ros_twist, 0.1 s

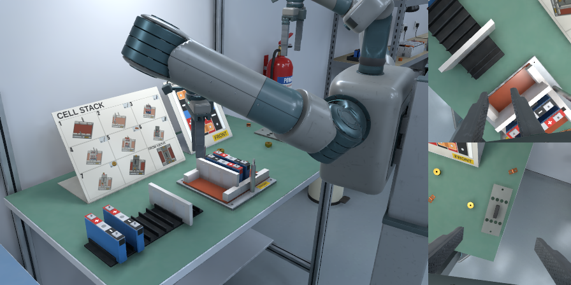R 454 -449 1228, 0 0 -100, 0 -100 0, 128. L 469 192 1022, 0 -1 -100, 74 -67 1, 40. Base. Camera -142 1063 1510, 49 -77 -40, -84 -54 1

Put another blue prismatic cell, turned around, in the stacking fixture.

right_twist: {linear: {x: 0.000, y: 0.000, z: 0.000}, angular: {x: 0.00, y: 0.00, z: 0.00}}
right_gripper: {position: 0.128}
left_twist: {linear: {x: 0.043, y: 0.283, z: -0.032}, angular: {x: -0.02, y: 0.00, z: 1.86}}
left_gripper: {position: 0.040}
cmd_vel: {linear: {x: 0.000, y: 0.000}, angular: {z: 0.00}}
